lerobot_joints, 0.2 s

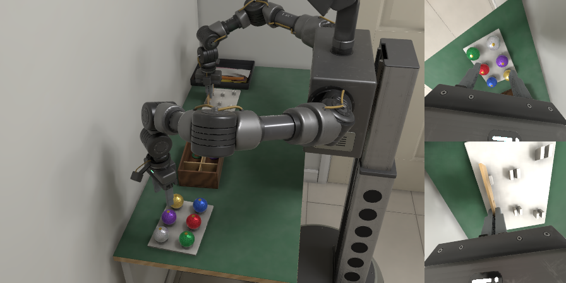R joints 94 42 -118 79 -66 8 37, 573 -402 46, 0 0 -100, -100 -1 0, 3. L joints 117 45 -126 99 -70 16 9, 529 384 176, 0 0 -100, 75 -67 0, 63. Torso joints 708. Base. Camera 140 1292 1120, 19 -77 -61, -98 -22 -4
{"right_j1.pos": 94.3, "right_j2.pos": 41.5, "right_j3.pos": -118.0, "right_j4.pos": 78.8, "right_j5.pos": -65.6, "right_j6.pos": 7.8, "right_j7.pos": 37.4, "right_grip.pos": 3, "left_j1.pos": 116.6, "left_j2.pos": 44.8, "left_j3.pos": -126.4, "left_j4.pos": 98.8, "left_j5.pos": -70.2, "left_j6.pos": 15.8, "left_j7.pos": 9.1, "left_grip.pos": 57, "t1.pos": 708.1, "forward.pos": 0.0, "left.pos": 0.0, "turn_left.pos": 0.0}

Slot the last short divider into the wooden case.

{"right_j1.pos": 96.2, "right_j2.pos": 42.0, "right_j3.pos": -117.5, "right_j4.pos": 80.2, "right_j5.pos": -67.5, "right_j6.pos": 8.3, "right_j7.pos": 37.7, "right_grip.pos": 0, "left_j1.pos": 116.7, "left_j2.pos": 44.8, "left_j3.pos": -126.4, "left_j4.pos": 99.0, "left_j5.pos": -70.2, "left_j6.pos": 15.7, "left_j7.pos": 9.1, "left_grip.pos": 57, "t1.pos": 708.2, "forward.pos": 0.0, "left.pos": 0.0, "turn_left.pos": 0.0}
